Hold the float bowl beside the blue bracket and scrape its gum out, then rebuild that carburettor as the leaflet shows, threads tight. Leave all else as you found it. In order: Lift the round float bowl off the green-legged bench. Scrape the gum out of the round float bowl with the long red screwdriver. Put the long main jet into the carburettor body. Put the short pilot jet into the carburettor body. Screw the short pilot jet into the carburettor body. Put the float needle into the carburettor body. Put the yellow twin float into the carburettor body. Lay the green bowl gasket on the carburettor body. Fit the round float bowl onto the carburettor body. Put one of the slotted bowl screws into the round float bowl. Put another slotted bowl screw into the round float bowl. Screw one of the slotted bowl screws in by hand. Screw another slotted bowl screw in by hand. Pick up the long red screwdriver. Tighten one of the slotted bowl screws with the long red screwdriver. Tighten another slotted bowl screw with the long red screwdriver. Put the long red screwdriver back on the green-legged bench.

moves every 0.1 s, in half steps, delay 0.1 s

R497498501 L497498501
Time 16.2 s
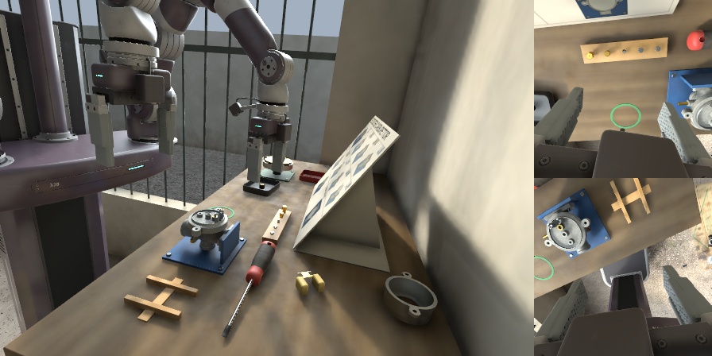C518 R452531355499600500447500415094e393440361 L504550403500600500447500415094e456449427

R497494501 L497494501
R497486501e500488500 L497486501e500488500
R497474501e500474500 L497474501e501474498
R497462501e500462500 L497462501e500462500
R497452501e500458500 L499452502e499458502
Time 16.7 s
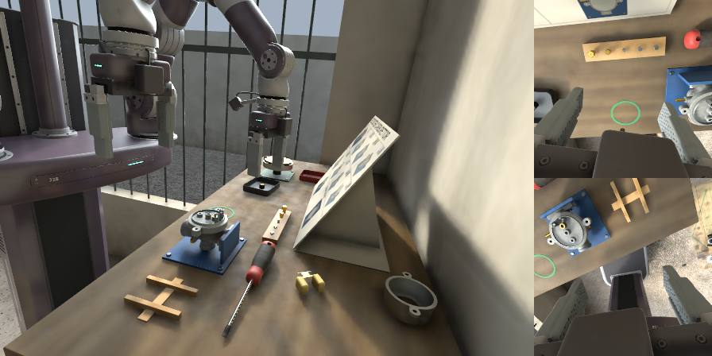C518 R451526354499600500447500415094e392435361 L504545403500600500447500415094e456444427

R497448501e497456501 L499446502e496456502
R499454502e500458500 L498452499e497458501
R499456502e500460500 L498454499e500458500
R497458501e500460500 L497458501e500458500
R497460501e500460500 L497460501e500460500
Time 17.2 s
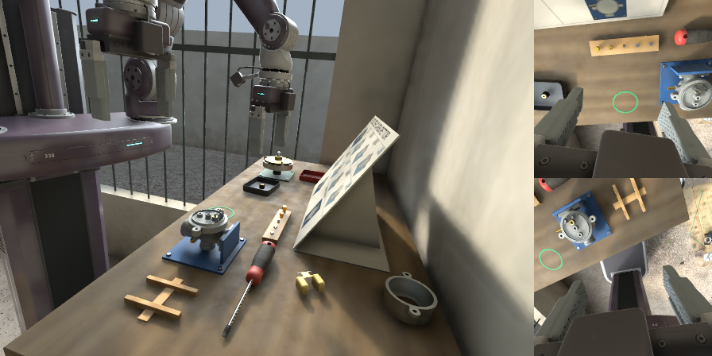C518 R451513355499600500447500415094e392424362 L504532403500600500447500415094e456432427

R497458501e500460500 L497458501e500460500
R497458501e500460500 L497456501e500460500
R497458501e500460500 L497458501e500460500
R497460501e500460500 L499460502e500460500
R498462499e500460500 L499462502e503462499
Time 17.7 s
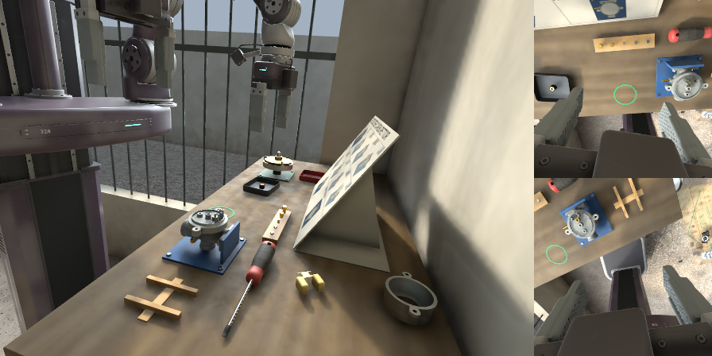C518 R451502355499600500447500415094e392413362 L504521403500600500447500415094e456421427

R497460501e500460500 L497460501e501460498
R497460501e500460500 L497460501e500460500
R497458501e500460500 L497458501e500460500
R497464501e503460499 L497464501e503462499
R497474501e506464499 L497474501e505468496
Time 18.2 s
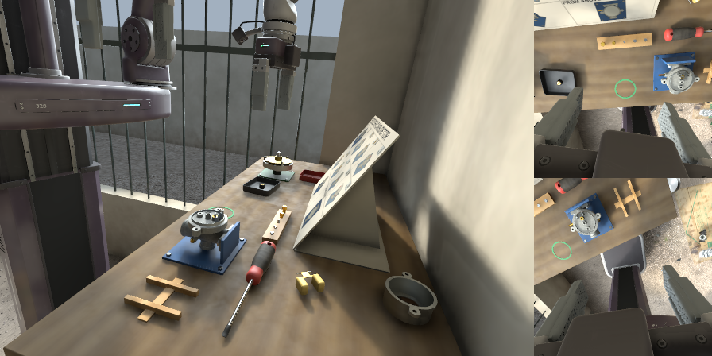C518 R452492354499600500447500415094e392402361 L504511403500600500447500415094e456410427

R497488501e504480501 L497486501e504482498
hold
hold
hold
hold
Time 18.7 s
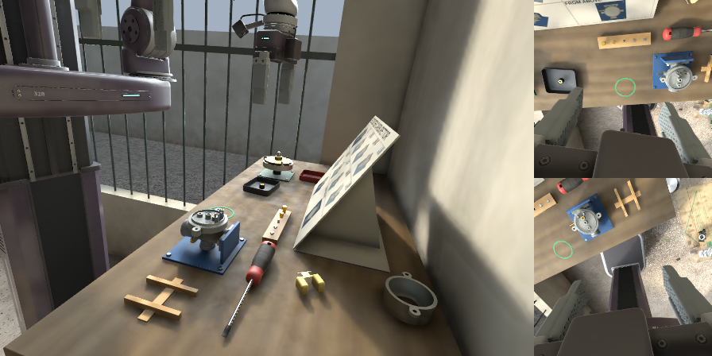C518 R452491354499600500447500415094e393399361 L504509403500600500447500415094e457408427

R482504487 L482494505498496499500
R465512470499500497500 L460490511499492497500
R439524451498500496500 L433484519498488496500
R416534432496500495500 L410480525498486496500
R407538423496500495500 L400478528498486496500
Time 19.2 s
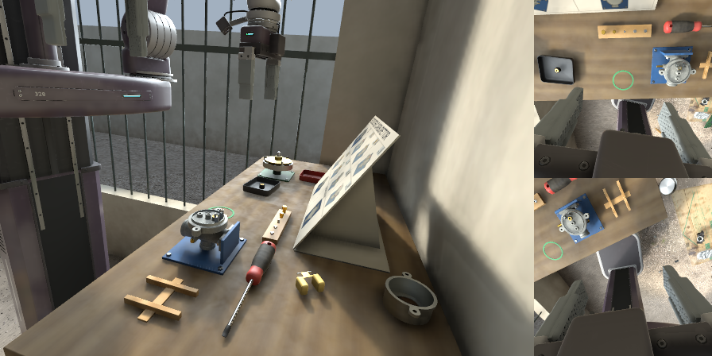C518 R442495346501600500447500415094e388399360 L494507406502600499453500412094e449404430

R412538424495500497500 L402480529499486497500
R433528442497500498500e487502498 L426486522498488499500e439478531
R457518460496500499500e494500498 L453490516498490499500e462482520
R480510479 L478496507
R495504494497500501500 L493498503
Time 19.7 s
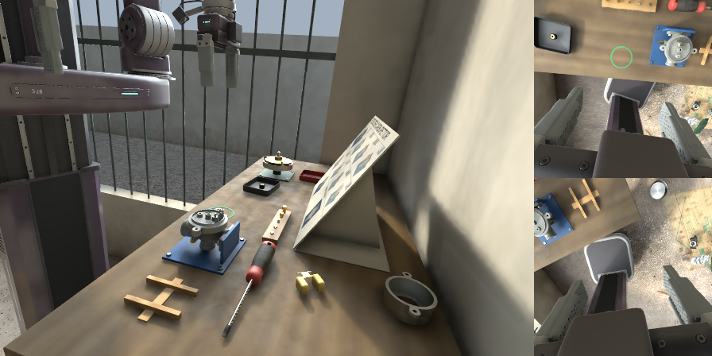C518 R424503331505600498447501415094e380398359 L474503412506600498463500407094e429398440

hold
hold
hold
hold
R498498499
R498496499 L500498500
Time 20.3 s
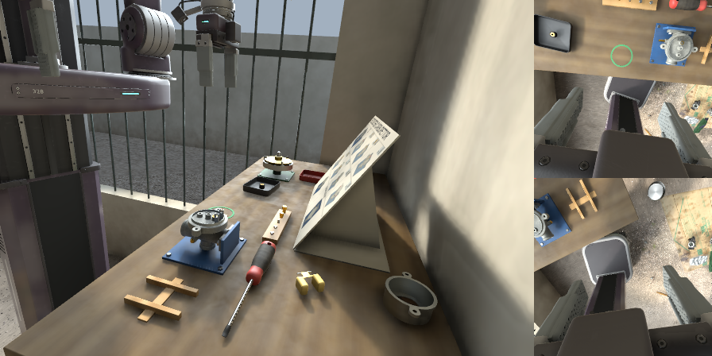C518 R424503331505600497448500415094e380398359 L474503412505600498463500407094e429398440

hold
hold
hold
B502501505
B507504518
R502500501 B514507535
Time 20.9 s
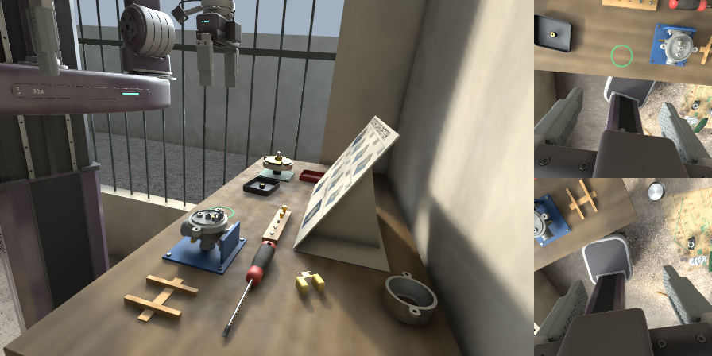C518 R425503331505600497449500414094e382398359 L474503413506600498464500407094e430398441

L506500502 B520511550
B523513559
B524513561
B521512553
B516509541
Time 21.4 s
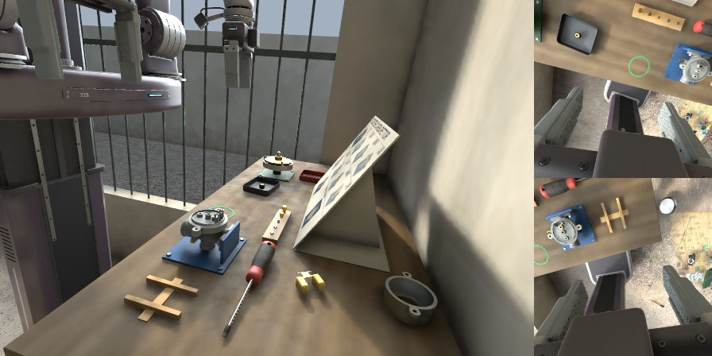C518 R454503341505600498466500406094e407398360 L486503430505600499483500401094e436398449

B509505525
hold
hold
hold
hold
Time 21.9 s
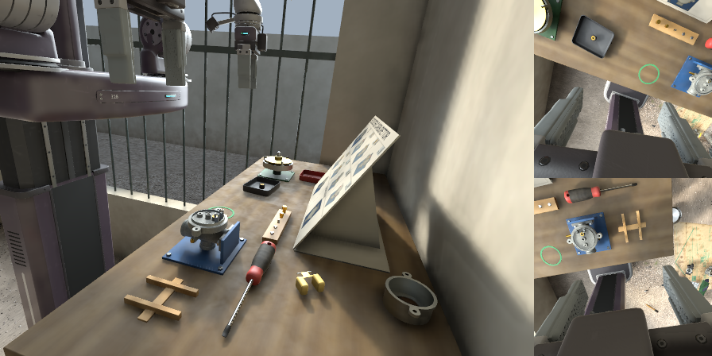C518 R461503345506600498472500404094e411398361 L488503436506600499489500401094e437398451

hold
hold
hold
hold
hold
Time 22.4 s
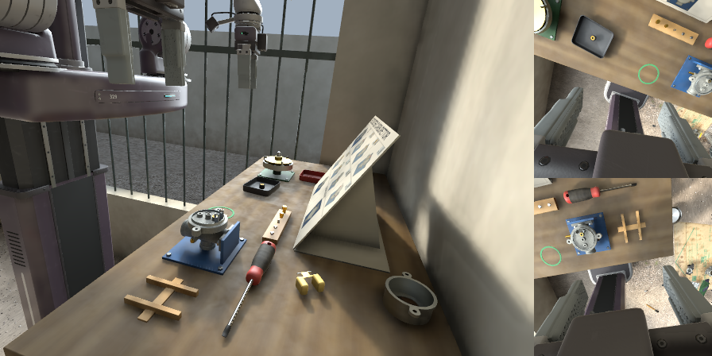C518 R462503345505600498472500404094e411398360 L488503436506600499489500401094e437398451

hold
L503514514
L507530532
L513552555501502503500
L516574575502502504500
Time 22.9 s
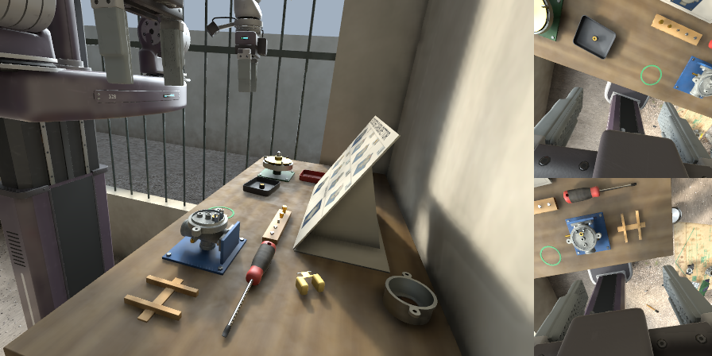C518 R462503345505600498472500404094e411398360 L489508441505600499489500401094e444399451

L518586586502502504500
L519590591
L518588590502502501500
L513580582503502502500
L510560563503502502500
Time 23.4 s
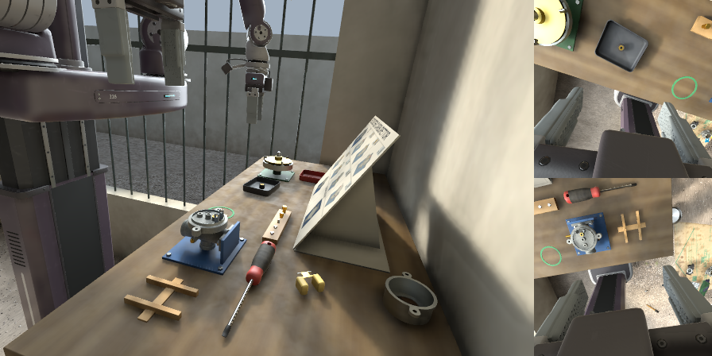C518 R462503345505600499472500404094e411398360 L494531464501600499487499401094e469411461

L506538541
L501518520
L499504504
hold
hold
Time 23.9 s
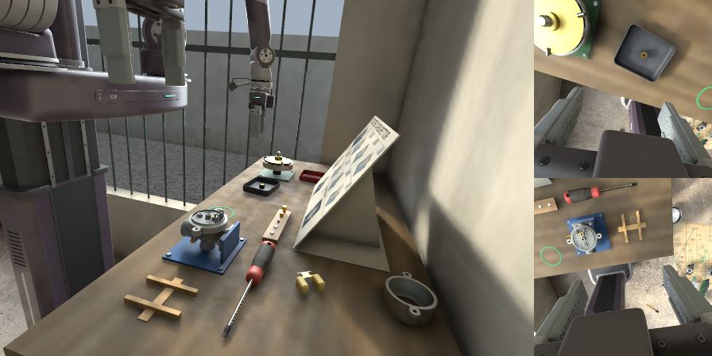C518 R462503345505600498472500404094e411398360 L496539471500600500486500401094e474416465

B501500500
B509500500
B522499500
B532498501
B530499501
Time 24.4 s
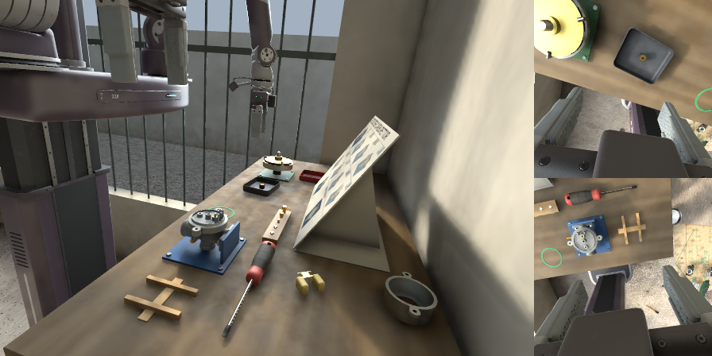C518 R464502344506600498472500404094e415398359 L498538470501600500486500401094e478416464

B518500500
hold
hold
hold
hold
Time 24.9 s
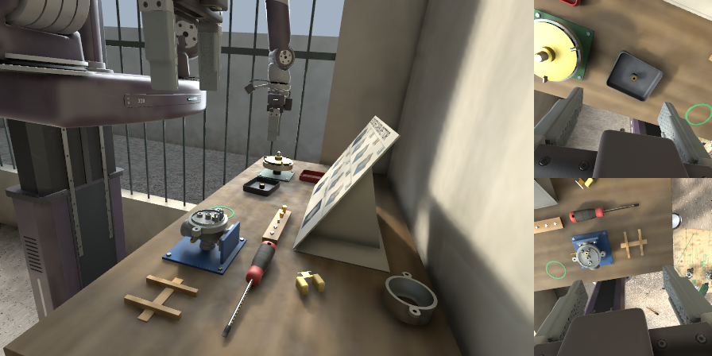C518 R473503342506600498472500404094e422398357 L507538468500600500486500401094e485415461

hold
hold
hold
hold
hold
